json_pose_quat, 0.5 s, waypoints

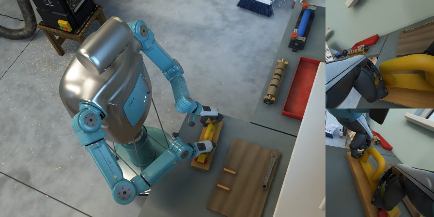R 471 -67 32, -7 16 -98, 82 57 4, 10, tips 18 29 107, 18 64 108, 6 44 67. L 468 76 32, 13 -12 -98, -79 -62 -3, 8, tips 17 -30 106, 18 -64 108, 6 -43 70. Base. Camera 740 -649 1473, -32 43 -84, 92 36 -16
{"right": {"position": [0.471, -0.067, 0.032], "rotation": [0.068, -0.460, -0.884, -0.057], "gripper": 0.010, "thumb": [0.018, 0.029, 0.107], "index": [0.018, 0.064, 0.108], "middle": [0.006, 0.044, 0.067]}, "left": {"position": [0.468, 0.076, 0.032], "rotation": [0.024, 0.895, -0.438, 0.086], "gripper": 0.008, "thumb": [0.017, -0.030, 0.106], "index": [0.018, -0.064, 0.108], "middle": [0.006, -0.043, 0.070]}, "base": [0.000, 0.000, 0.000]}

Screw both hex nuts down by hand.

{"right": {"position": [0.472, -0.066, 0.032], "rotation": [0.070, -0.461, -0.883, -0.057], "gripper": 0.001, "thumb": [0.018, 0.035, 0.107], "index": [0.019, 0.057, 0.108], "middle": [0.006, 0.044, 0.075]}, "left": {"position": [0.469, 0.075, 0.031], "rotation": [0.025, 0.883, -0.462, 0.084], "gripper": 0.001, "thumb": [0.017, -0.034, 0.106], "index": [0.019, -0.056, 0.108], "middle": [0.006, -0.044, 0.074]}}
